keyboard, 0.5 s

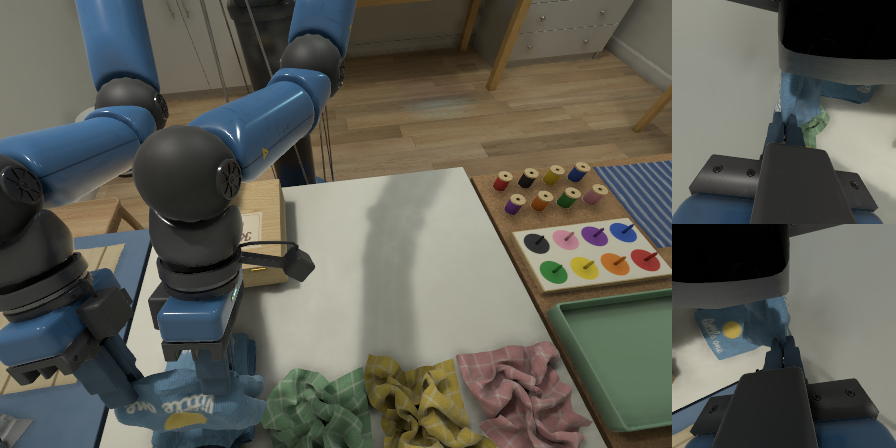R -242 364 51, 20 86 -48, 10 -50 -86, 7. L -142 364 62, -8 86 -51, -10 50 86, 7. Base. Camera 609, -3 81 58, 100 4 0

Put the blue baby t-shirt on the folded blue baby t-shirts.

R> x1 L> x1 B 14 -64 -0.1
